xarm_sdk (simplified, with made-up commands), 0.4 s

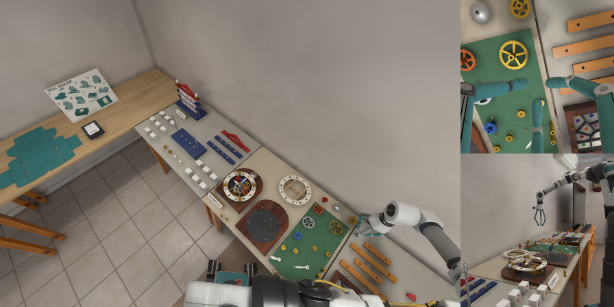R 339 -625 207, 0 0 -100, -99 -12 0, 28, tips 0 -21 199, 17 10 199, -18 10 199. Base. Head 5 55. Camera 48 -12 1242, 56 6 -82, 9 -100 -1
arm.set_servo_cartesian([338.8, -624.7, 206.9, 179.9, 0.1, -83.2])
arm.set_gripper_position(135)
arm.move_thumb(0.0, -20.5, 199.3)
arm.move_index(17.4, 10.2, 199.3)
arm.move_middle(-17.5, 10.1, 199.2)
base.move(0.0, 0.0, 0.0)
head.move(5.0, 55.3)

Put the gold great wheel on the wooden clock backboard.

arm.set_servo_cartesian([337.8, -624.0, 207.6, 180.1, 0.1, -83.2])
arm.set_gripper_position(137)
arm.move_thumb(0.0, -20.5, 199.8)
arm.move_index(17.7, 10.4, 199.4)
arm.move_middle(-17.5, 10.7, 199.4)
base.move(13.1, -8.5, 4.3)
